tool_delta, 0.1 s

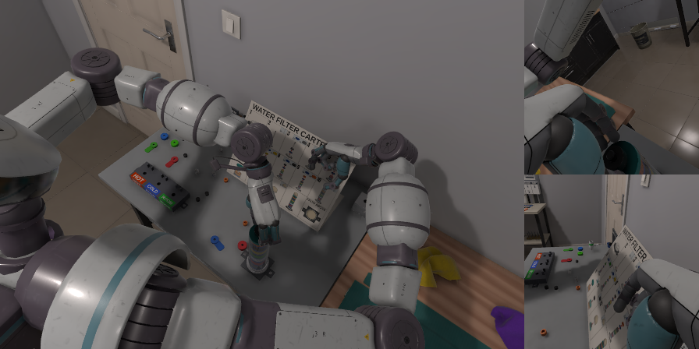R 216 820 601, -42 88 -21, -45 0 89, 39, tips 22 17 145, 22 98 146, 9 54 93. L 33 807 408, 1 100 -3, -42 3 91, 40, tips 21 -28 153, 33 -88 155, 9 -88 155. Base. Camera 1063, 4 81 59, 100 -4 0

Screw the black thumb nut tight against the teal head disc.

R500499500500500500501t500500500i500500500m500500500 L501500499501497464499t500500500i500500500m500500500 B500500500
